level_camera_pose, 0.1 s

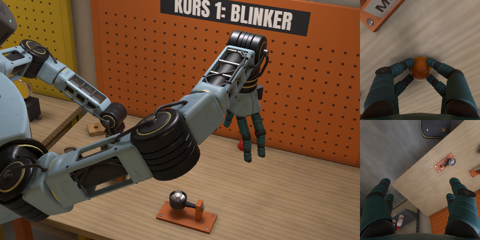R 143 638 908, 0 100 0, -50 0 86, 112, tips 19 -66 131, 19 66 131, -19 66 131, -19 -66 131. L -186 1044 1282, 0 100 0, 52 0 -86, 22, tips 19 20 131, 19 -19 131, -19 -19 131, -19 19 130. Base. Camera 1067, 1 55 84, 100 -2 0
R536659477500600500450500586112t500500500i500500500m500500500r500500500 L454761571500600500552500414022t500500500i500500500m500500500r500500500 B500500500

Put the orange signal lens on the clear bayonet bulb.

L454760571500600500552500414007t500494499i500508498m500510498r500492498
